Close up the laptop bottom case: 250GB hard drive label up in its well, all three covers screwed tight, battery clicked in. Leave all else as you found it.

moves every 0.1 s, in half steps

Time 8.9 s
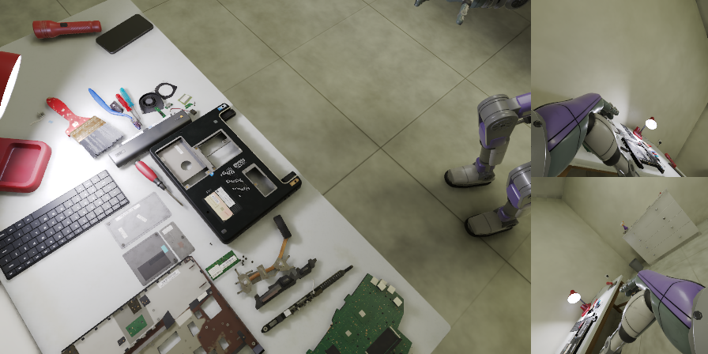C564 R624659454430515430429498570096t515488623i521606624m504606625r487607622e740620475 L637650296425518564566532568096t515512623i521394624m504394625r487393622e753620295

hold
R494498495506498501500 L494498503496500500500
R483494488514496501500 L485496509488500499500
R472488481522494504500 L475494514480502496500
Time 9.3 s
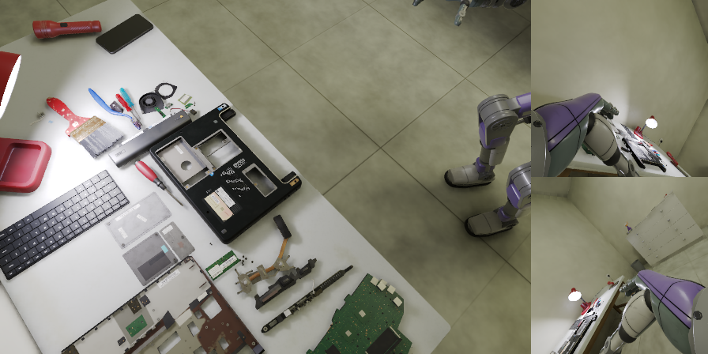C564 R623659453431518430428495569096t515488623i521606624m504606625r487607622e739621475 L635650297425521563566534567096t515512623i521394624m504394625r487393622e752621295

R464486474530490505500 L466492517474502495500
R459484470534488505500 L462490518472502497500
R459482470536490506500 L462492520472502495500
R461484470534490505500 L462492518470502495500
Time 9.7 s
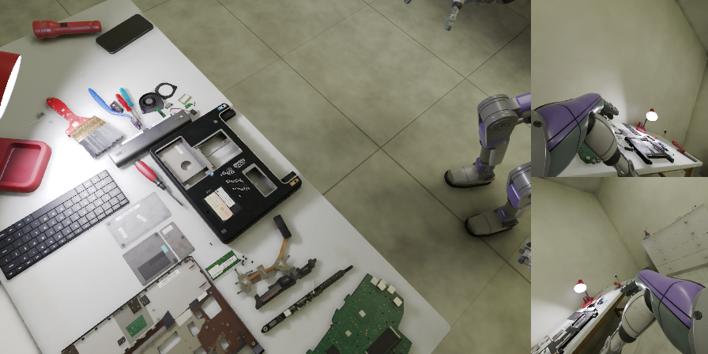C564 R614656446436534431423474559096t515488623i521606624m504606625r487607622e734626475 L627649301428537558569545557096t515512623i521394624m504394625r487393622e749622293

R459482470536488506500 L462490520470502495500
R459484470534488505500 L462490520472502495500
R459484470533490507500 L462490520470502497500
R459484468533490507500 L462492520470504497500
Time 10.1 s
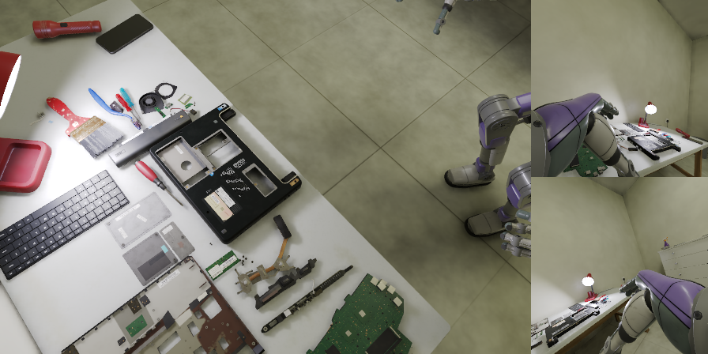C564 R605653440439548436421458544096t515488623i521606624m504606625r487607622e726631477 L618647305430551550571555545096t515512623i521394624m504394625r487393622e743624289

R459484468536488506500 L462492520470502495500
R461484470534488505500 L462492522472502495500
R459482468534490505500 L462490522470502495500
R459484468534490505500 L462492520470502495500
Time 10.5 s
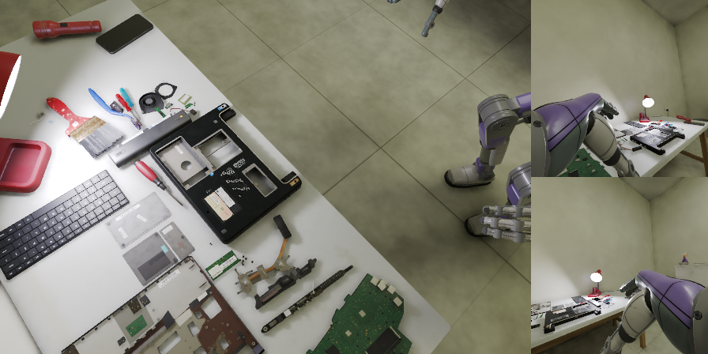C564 R596650433442560445420446525096t515488623i521606624m504606625r487607622e714634480 L610646309432563538573561531096t515512623i521394624m504394625r487393622e734625285

R461484470534490505500 L462492520472502495500
R461484470534490505500 L462492522472504495500
R461484468534488505500 L464492522472504497500
R461484468534488505500 L464492520472502497500
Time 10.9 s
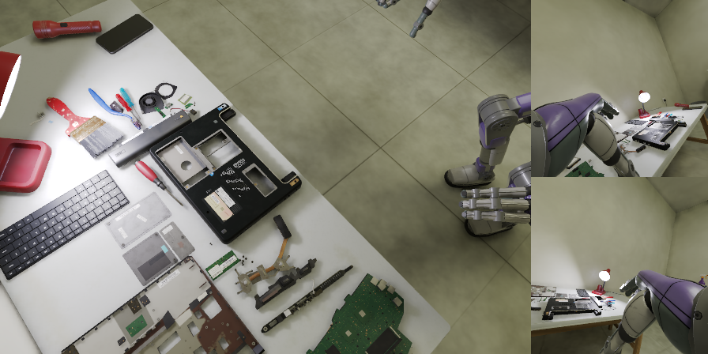C564 R589647428443570456421439506096t515488623i521606624m504606625r487607622e700634485 L603645313435571527575563518096t515512623i521394624m504394625r487393622e724625280

R461486468534490505500 L462492520470502495500
R459484466535490508500e418486516 L462492522470502495500e436488477
R459486468536488506500e418480516 L462492520472502495500e437490484
R465486472530490505500e429482509 L468492519474502495500
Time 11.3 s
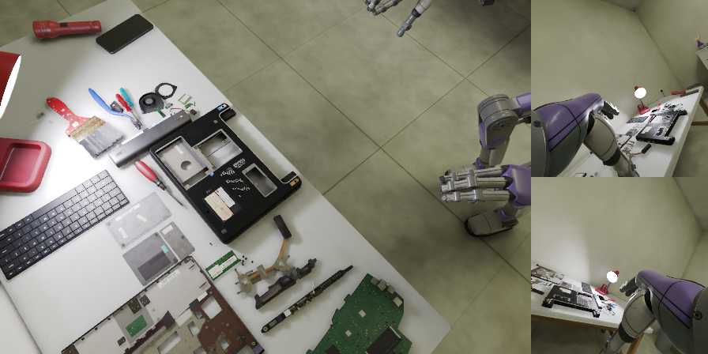C564 R579644421443577472424438481096t515488623i521606624m504606625r487607622e683632488 L594643317437577510578563502096t515512623i521394624m504394625r487393622e711623276

R472488477524492504500e443486502 L472494515478502496500
R483492486516494504500e464492500 L483496510486502499500
R491496491508496501500 L489498507
hold
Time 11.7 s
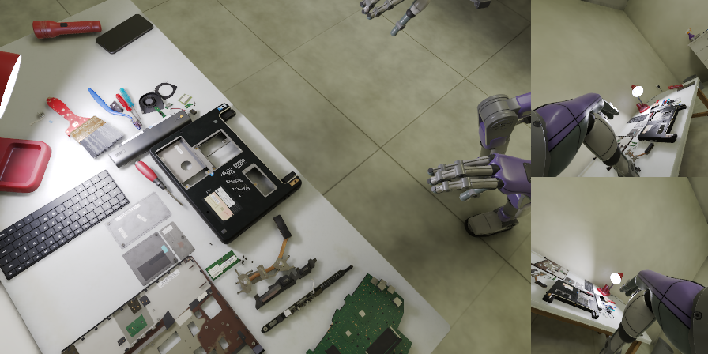C564 R576643418442579478426438473096t515488623i521606624m504606625r487607622e675630488 L591643319438579504579562496096t515512623i521394624m504394625r487393622e704624276

L500500500500500500500
R500500500500500500500
L500500500
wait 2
Li501500500r500511501
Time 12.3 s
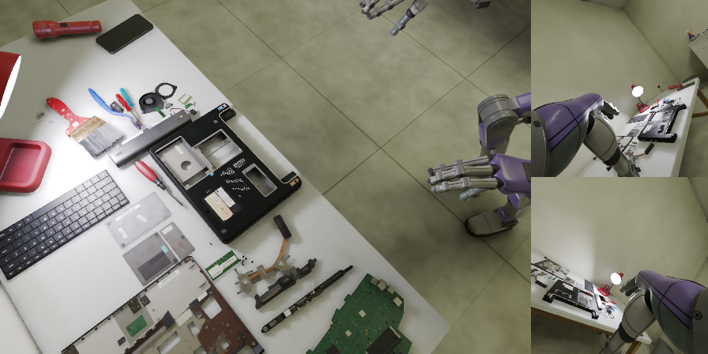C564 R575643418443579478426439472096t515488623i521606624m504606625r487607622e674630488 L591643319438579504579562496096t515512623i521394624m504394625r487393622e704624276

Li502500500m501500500r500542494
Li502500500m502500500r502563467
Lr503550448
Lr503523456
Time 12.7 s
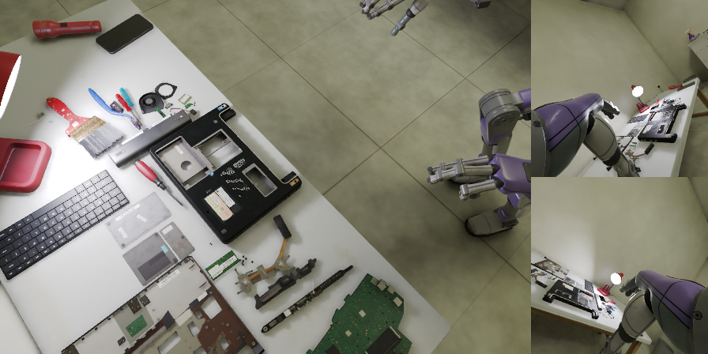C564 R576643418443579478426439472096t515488623i521606624m504606625r487607622e674630488 L591643319438579504579562496096t515512623i523394624m506394625r489457590e704624276

Lr501504479
Lr500500492
hold
B504500503
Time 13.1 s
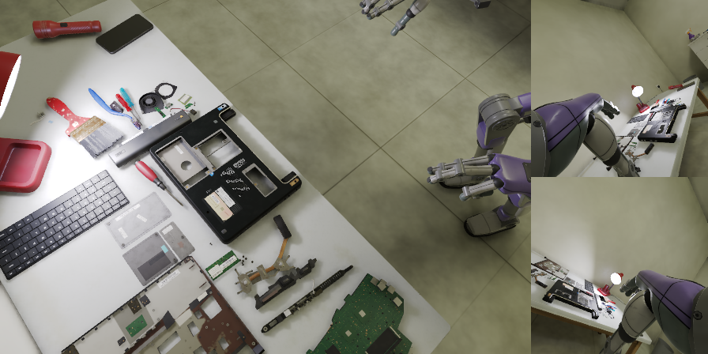C564 R575643418443579478426439472096t515488623i521606624m504606625r487607622e674630488 L591643319438579504579562496096t515512623i523394624m506394625r490460567e704624276

B514499510
B528498519
B541498528
B552498536
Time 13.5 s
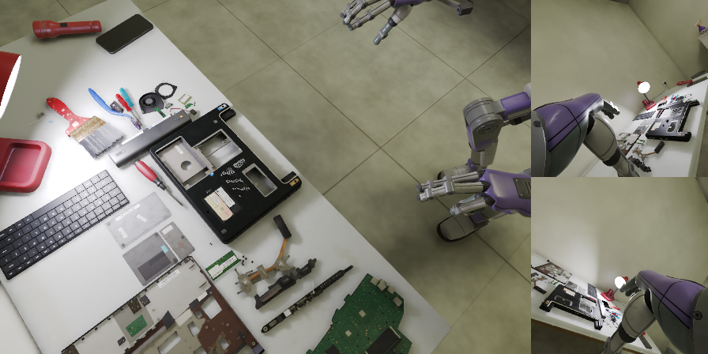C564 R561643407444579474428438468096t515488623i521606624m504606625r487607622e659630484 L583643309438579500579562501096t515512623i523394624m506394625r490460567e699624274

B558498540
B563498544
R498502500 B563498543
B560498541
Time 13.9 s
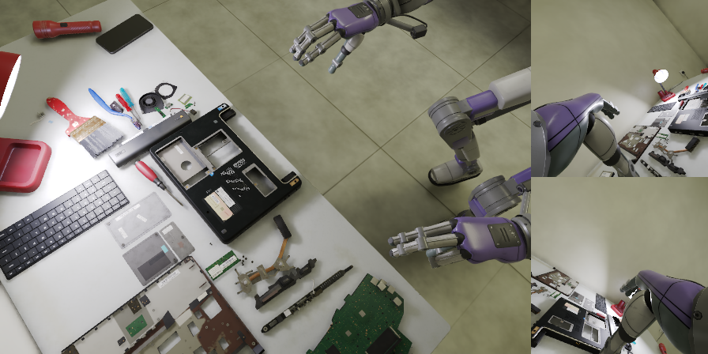C564 R534643382448579468433439459096t515488623i521606624m504606625r487607622e622630471 L568643288439579492578562511096t515512623i523394624m506394625r490460567e688624268

B553498537
B542499530
B531499522
B517499512
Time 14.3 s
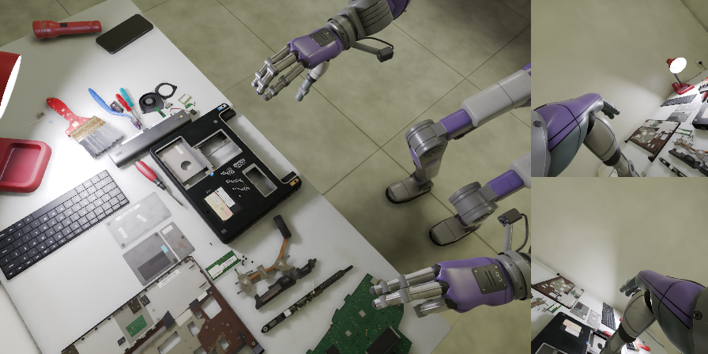C564 R518643364451579464436439453096t515488623i521606624m504606625r487607622e596630459 L560643273440579487577562517096t515512623i523394624m506394625r490460567e681624263

B508499506
B510496508
B522492517
B537488527
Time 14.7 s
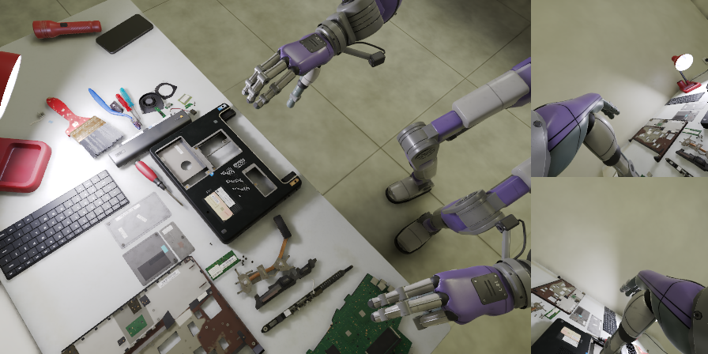C564 R513643358452579462438438451096t515488623i521606624m504606625r487607622e588630456 L557643268440579485576562520096t515512623i523394624m506394625r490460566e678624262

B548484535
B556482541
B560481543
B561481544
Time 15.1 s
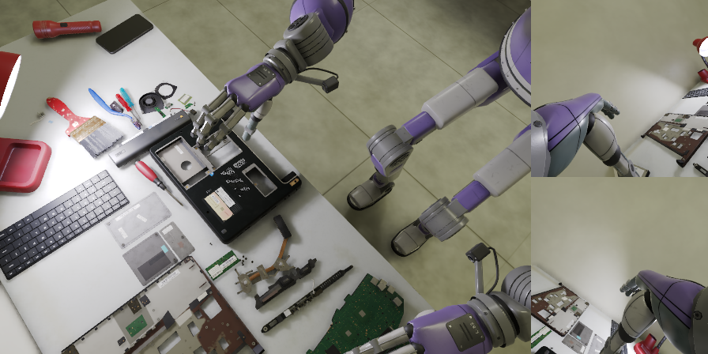C564 R491643336457579456444439444096t515488623i521606624m504606625r487607622e556630442 L546643252442579478573562529096t515512623i523394624m506394625r490460566e668624260

B558482542
B552483539
B543486532
B531490524
